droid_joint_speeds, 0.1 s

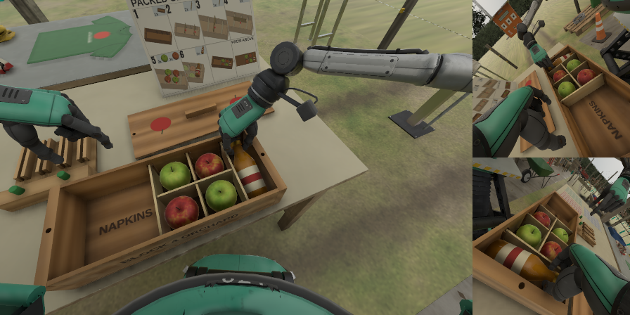R joints 99 33 -100 100 121 -58 -61, 407 17 82, 1 0 -100, -44 90 0, 10, tips 16 28 124, 16 63 126, 7 45 63, -10 43 56, -22 42 51. L joints 90 110 -75 132 123 -67 -46, 319 306 179, -1 0 -100, -44 90 1, 47, tips 16 -4 125, 15 -90 126, 6 -43 75, -10 -40 66, -22 -39 60. Torso joints 235. Base. Head 3 49. Camera 135 4 453, 55 3 -83, 5 -100 -1

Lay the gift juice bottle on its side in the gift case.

[0.00, 0.00, 0.00, 0.00, 0.00, 0.00, -0.01, 0.88, -0.003, -0.027, 0.005, 0.000, 0.028, 0.005, 0.000, 0.000, 0.000, 0.000, 0.000, 0.000, 0.000, 0.000, 0.000, 0.00, -0.01, 0.00, 0.00, 0.00, 0.00, 0.01, 0.50, 0.000, 0.000, 0.000, 0.000, 0.000, 0.000, 0.000, 0.000, 0.000, 0.000, 0.000, 0.000, 0.000, 0.000, 0.000, 0.000, 0.000, 0.000, 0.00, 0.00, 0.00]
